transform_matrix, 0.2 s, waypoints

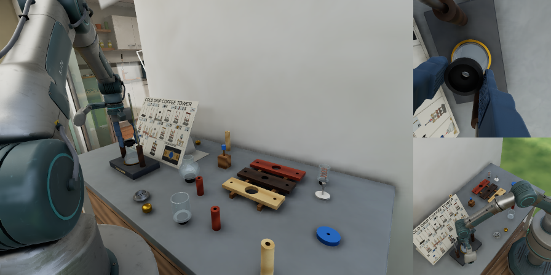R 494 436 120, 0 -1 -100, -77 64 0, 47. Base. Camera -23 -320 423, 79 51 -34, 52 -85 -7
matrix: -0.640 -0.768 -0.005 0.494 -0.768 0.640 -0.008 0.436 0.009 -0.002 -1.000 0.120; gripper: 0.047
base: 0.000 0.000 0.000

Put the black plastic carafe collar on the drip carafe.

matrix: -0.640 -0.768 -0.004 0.494 -0.768 0.640 -0.007 0.437 0.008 -0.002 -1.000 0.114; gripper: 0.041
